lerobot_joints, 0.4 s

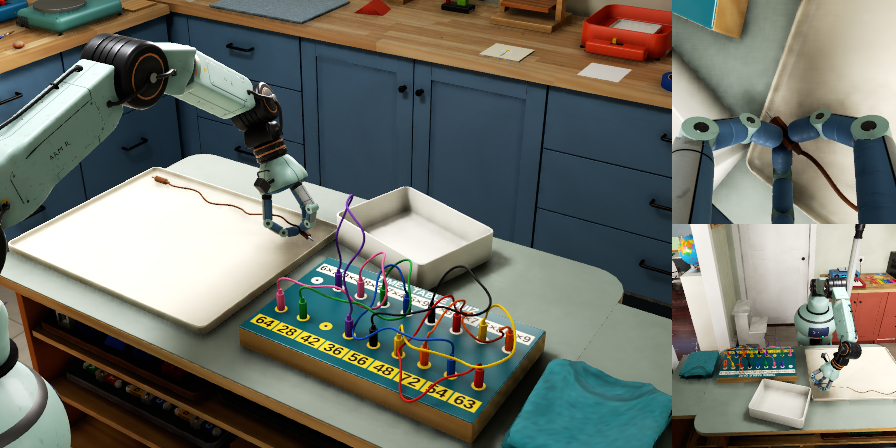R joints -3 56 60 -32 66 -61, 606 -92 831, -9 -49 -87, 16 85 -50, 9, tips 0 -10 128, 12 5 131, -12 5 131. Torso joints 248. Base. Camera -552 -984 1669, 71 50 -49, 57 -82 -2
{"j1.pos": -2.7, "j2.pos": 55.9, "j3.pos": 59.7, "j4.pos": -32.2, "j5.pos": 66.4, "j6.pos": -60.7, "grip.pos": 6, "thumb_x.pos": 0.0, "thumb_y.pos": -10.3, "thumb_z.pos": 127.7, "index_x.pos": 12.5, "index_y.pos": 5.5, "index_z.pos": 130.6, "middle_x.pos": -12.4, "middle_y.pos": 5.4, "middle_z.pos": 130.7, "t1.pos": 248.2, "forward.pos": 0.0, "left.pos": 0.0, "turn_left.pos": 0.0}

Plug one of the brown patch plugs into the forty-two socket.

{"j1.pos": -0.3, "j2.pos": 47.3, "j3.pos": 69.5, "j4.pos": -28.1, "j5.pos": 60.4, "j6.pos": -61.0, "grip.pos": 0, "thumb_x.pos": 0.0, "thumb_y.pos": -9.5, "thumb_z.pos": 128.7, "index_x.pos": 2.9, "index_y.pos": 1.5, "index_z.pos": 124.1, "middle_x.pos": -2.9, "middle_y.pos": 1.4, "middle_z.pos": 124.1, "t1.pos": 248.2, "forward.pos": -0.1, "left.pos": -0.1, "turn_left.pos": 0.0}
